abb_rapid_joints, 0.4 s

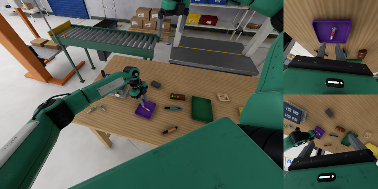R joints 125 53 -111 87 -70 99 -148, 607 -382 433, 0 0 -100, 0 -100 0, 110. L joints 68 -6 -84 66 -89 83 -79, 500 -205 82, -37 -22 -90, 52 -86 0, 30. Torso joints 697. Camera 127 -32 662, 58 -24 -78, -38 -92 0
T_ROB_R: MoveAbsJ [125.2,52.9,-110.5,87.3,-69.9,99.1,-147.7], vmax, fine, tool0;
T_ROB_R: g_MoveTo 110.0;
T_ROB_L: MoveAbsJ [67.9,-6.0,-83.9,66.4,-88.7,83.0,-79.3], vmax, fine, tool0;
T_ROB_L: g_MoveTo 30.1;
Set_torso [697.1];

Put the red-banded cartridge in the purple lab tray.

T_ROB_L: MoveAbsJ [69.8,-5.7,-82.7,67.6,-87.3,84.8,-78.1], vmax, fine, tool0;
